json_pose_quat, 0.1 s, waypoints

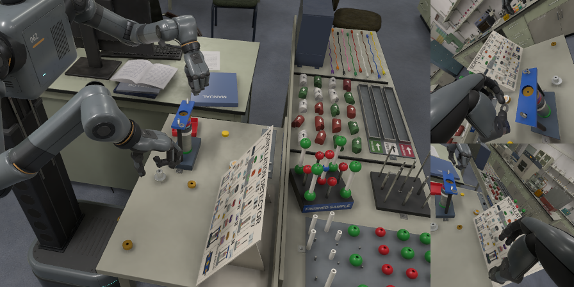R 542 -313 321, 1 0 -100, 77 64 0, 59, tips 16 9 124, 27 84 125, 6 84 125, -13 41 66. L 534 138 249, 0 -1 -100, -63 77 -1, 5, tips 17 -30 108, 25 -58 109, 6 -45 65, -13 -42 58. Base. Camera 793 -923 958, -13 74 -66, 98 18 2
{"right": {"position": [0.542, -0.313, 0.321], "rotation": [0.004, 0.425, 0.905, 0.001], "gripper": 0.059, "thumb": [0.016, 0.009, 0.124], "index": [0.027, 0.084, 0.125], "middle": [0.006, 0.084, 0.125], "ring": [-0.013, 0.041, 0.066]}, "left": {"position": [0.534, 0.138, 0.249], "rotation": [0.001, -0.336, 0.942, -0.004], "gripper": 0.005, "thumb": [0.017, -0.030, 0.108], "index": [0.025, -0.058, 0.109], "middle": [0.006, -0.045, 0.065], "ring": [-0.013, -0.042, 0.058]}, "base": [0.000, 0.000, 0.000]}

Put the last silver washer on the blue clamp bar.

{"right": {"position": [0.546, -0.312, 0.319], "rotation": [0.003, 0.426, 0.905, -0.002], "thumb": [0.016, 0.008, 0.124], "ring": [-0.013, 0.040, 0.066]}, "left": {"position": [0.537, 0.138, 0.247], "rotation": [0.002, -0.333, 0.943, -0.004], "gripper": 0.000, "thumb": [0.018, -0.033, 0.106], "index": [0.025, -0.055, 0.107], "ring": [-0.013, -0.041, 0.059]}, "base": [-0.020, 0.000, 0.000]}
